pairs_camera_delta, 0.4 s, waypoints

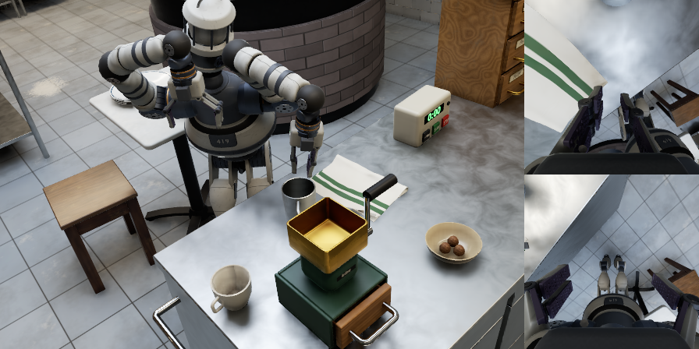R -179 -133 1343, 13 79 60, -99 3 17, 120. L 110 -20 1362, -3 71 70, -100 -3 -1, 29. Camera 861, -12 -79 -60

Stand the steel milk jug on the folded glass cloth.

R: position x=+0 y=+0 z=+0 | L: position x=-16 y=-59 z=-70 rotation rx=-1.0 ry=-1.7 rz=-3.5 grip=+43
